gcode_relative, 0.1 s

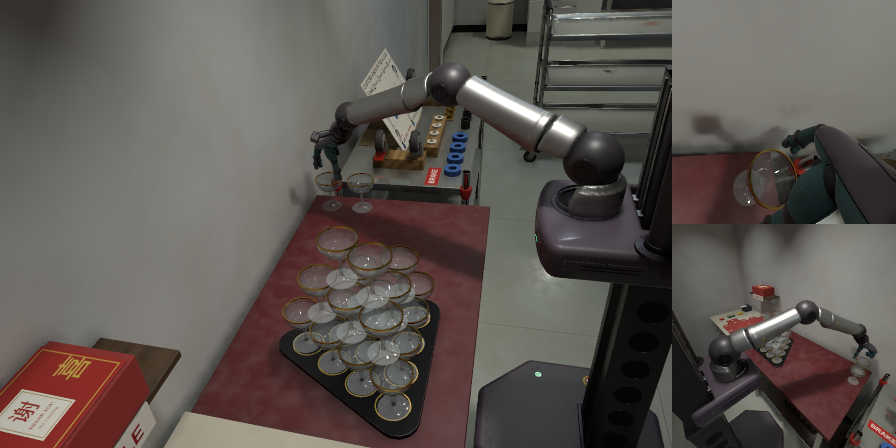R 756 -324 142, -1 0 -100, 80 -60 -1, 94, tips 15 -8 124, 23 101 126, 6 101 125, -10 40 66, -22 40 59. Base. Camera 242 1113 960, 28 -78 -56, -96 -27 -9

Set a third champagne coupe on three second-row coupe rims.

G91 G1 X0.5 Y-1.4 Z-1.0 A0.0 B0.0 C0.3 S94.1
